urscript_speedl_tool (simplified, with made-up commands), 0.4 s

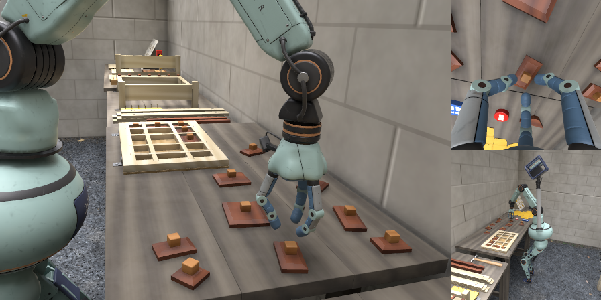R 127 317 578, 0 100 0, 100 0 2, 34, tips 0 -25 147, 22 13 146, -22 13 146. Base. Camera 388, 1 32 95, 100 -4 0

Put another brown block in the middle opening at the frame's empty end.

speedl(in_tool([-0.012, 0.003, 0.003, 0.01, -0.01, -0.05]), a=5)
rq_move(192)
set_thumb([0.000, 0.000, 0.000])
set_index([0.000, 0.000, 0.000])
set_middle([0.000, 0.000, 0.000])
set_base([0.000, 0.000, 0.000])
